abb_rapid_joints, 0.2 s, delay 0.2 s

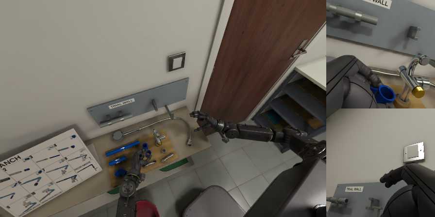R joints 12 46 -40 116 63 17 4, 496 -81 161, 55 79 -28, 50 -4 87, 81, tips 13 -11 103, 20 89 104, 5 90 105, -8 33 56, -18 33 51. L joints 38 63 -61 98 -33 15 158, 536 187 78, 6 -87 -49, -99 2 -16, 12, tips 13 -22 104, 13 -56 105, 5 -38 53, -8 -34 48, -18 -34 44. Torso joints 689. Base. Camera 271 270 826, 48 -34 -81, -60 -80 -2
T_ROB_R: MoveAbsJ [12.3,46.3,-39.8,115.9,63.3,16.7,4.2], vmax, fine, tool0;
T_ROB_R: g_MoveTo 80.6;
T_ROB_R: Set_thumb [12.7,-10.6,103.2];
T_ROB_R: Set_index [19.7,88.9,104.3];
T_ROB_R: Set_middle [5.5,89.6,105.3];
T_ROB_R: Set_ring [-8.4,33.4,56.1];
T_ROB_R: Set_little [-18.2,33.1,50.5];
T_ROB_L: MoveAbsJ [38.2,63.1,-61.3,97.7,-33.3,15.0,158.3], vmax, fine, tool0;
T_ROB_L: g_MoveTo 12.0;
T_ROB_L: Set_thumb [12.6,-22.0,104.1];
T_ROB_L: Set_index [13.0,-55.7,105.1];
T_ROB_L: Set_middle [5.4,-37.6,53.5];
T_ROB_L: Set_ring [-8.2,-34.4,48.5];
T_ROB_L: Set_little [-18.1,-34.1,43.6];
Set_torso [688.6];
Set_base [0.0,0.0,0.0];

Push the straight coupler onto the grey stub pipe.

T_ROB_R: MoveAbsJ [12.2,46.2,-39.5,116.2,63.6,16.3,4.0], vmax, fine, tool0;
T_ROB_R: Set_thumb [12.5,-10.3,103.3];
T_ROB_R: Set_ring [-8.4,33.9,55.2];
T_ROB_R: Set_little [-18.0,32.5,49.8];
T_ROB_L: MoveAbsJ [59.3,68.8,-87.5,117.6,-27.6,-20.7,136.6], vmax, fine, tool0;
T_ROB_L: g_MoveTo 0.0;
T_ROB_L: Set_thumb [13.7,-38.9,99.4];
T_ROB_L: Set_index [15.2,-39.5,100.1];
T_ROB_L: Set_middle [5.3,-37.5,53.5];
T_ROB_L: Set_ring [-8.2,-35.3,47.2];
T_ROB_L: Set_little [-18.1,-35.0,42.8];
Set_torso [686.9];
